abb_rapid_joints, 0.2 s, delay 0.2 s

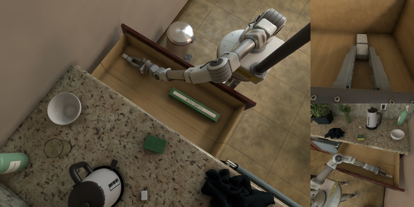R joints -81 84 -45 81 100 -24 160, 576 411 748, 93 -5 -35, -5 -100 0, 25. Torso joints 231. Camera 152 771 1758, 13 -20 -97, -83 -56 0
MoveAbsJ [-80.6,83.9,-44.5,81.3,99.8,-24.5,159.7], vmax, fine, tool0;
g_MoveTo 25.1;
Set_torso [230.6];

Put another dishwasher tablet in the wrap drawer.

MoveAbsJ [-80.3,83.6,-44.1,81.2,100.1,-24.4,158.8], vmax, fine, tool0;
g_MoveTo 38.1;
